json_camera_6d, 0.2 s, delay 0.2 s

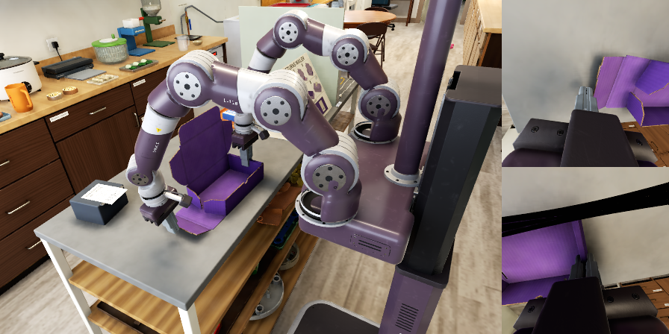R -14 -20 1191, 5 85 53, 52 -48 71, 8. L -217 167 925, 16 73 67, 50 -64 58, 0. Base. Camera 673, -5 -84 -53
{"right": {"position": [-0.014, -0.020, 1.191], "rotation": [-0.853, -0.238, 0.464, 0.519, -0.475, 0.710], "gripper": 0.008}, "left": {"position": [-0.217, 0.167, 0.925], "rotation": [-0.849, -0.244, 0.468, 0.504, -0.640, 0.580], "gripper": 0.000}, "base": [0.000, 0.000, 0.000]}

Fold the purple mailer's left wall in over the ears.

{"right": {"position": [-0.014, -0.018, 1.192], "rotation": [-0.853, -0.238, 0.463, 0.519, -0.473, 0.712], "gripper": 0.000}, "left": {"position": [-0.216, 0.168, 0.925], "rotation": [-0.849, -0.246, 0.467, 0.509, -0.618, 0.599], "gripper": 0.005}, "base": [0.000, 0.000, 0.000]}
